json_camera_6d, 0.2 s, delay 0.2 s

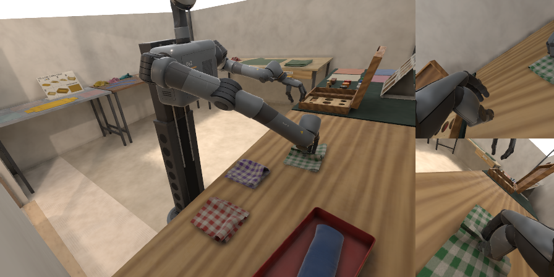R 456 66 965, 11 87 49, 57 -46 68, 2, tips 17 37 122, 24 56 124, 6 55 124, -13 52 122. L 506 -223 1180, 29 89 36, -84 6 53, 28, tips 17 -25 124, 26 -69 125, 6 -69 125, -15 -69 121. Base. Camera 1379, -11 -88 -47
{"right": {"position": [0.456, 0.066, 0.965], "rotation": [-0.813, -0.199, 0.547, 0.571, -0.458, 0.681], "gripper": 0.002, "thumb": [0.017, 0.037, 0.122], "index": [0.024, 0.056, 0.124], "middle": [0.006, 0.055, 0.124], "ring": [-0.013, 0.052, 0.122]}, "left": {"position": [0.506, -0.223, 1.180], "rotation": [-0.455, 0.454, -0.766, -0.843, 0.057, 0.535], "gripper": 0.028, "thumb": [0.017, -0.025, 0.124], "index": [0.026, -0.069, 0.125], "middle": [0.006, -0.069, 0.125], "ring": [-0.015, -0.069, 0.121]}, "base": [0.000, 0.000, 0.000]}

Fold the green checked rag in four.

{"right": {"position": [0.454, 0.056, 0.960], "rotation": [-0.814, -0.199, 0.546, 0.570, -0.457, 0.683], "gripper": 0.000, "thumb": [0.020, 0.060, 0.113], "index": [0.023, 0.040, 0.118], "middle": [0.006, 0.047, 0.121], "ring": [-0.013, 0.049, 0.121]}, "left": {"position": [0.506, -0.223, 1.180], "rotation": [-0.455, 0.454, -0.766, -0.843, 0.056, 0.534], "gripper": 0.028, "thumb": [0.017, -0.025, 0.124], "index": [0.025, -0.069, 0.125], "middle": [0.006, -0.069, 0.125], "ring": [-0.015, -0.070, 0.121]}, "base": [0.000, 0.000, 0.000]}
